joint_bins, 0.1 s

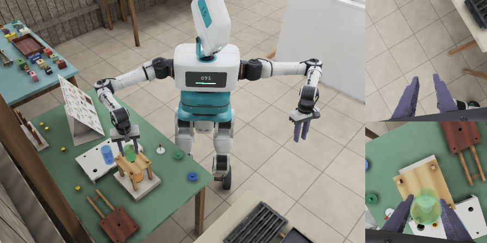R joints 72 66 -62 103 85 -103 20, 440 -364 976, -1 0 -100, 26 -96 0, 57. L joints 102 100 -89 123 88 -95 47, 333 471 1008, 16 8 -98, 42 -91 0, 32. Torso joints 383. Base. Camera 1319 -7 2112, -70 -7 -72, -7 100 -3

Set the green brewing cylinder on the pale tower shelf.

127 128 128 128 127 129 129 93 128 128 128 128 128 128 128 64 128 128 128 128
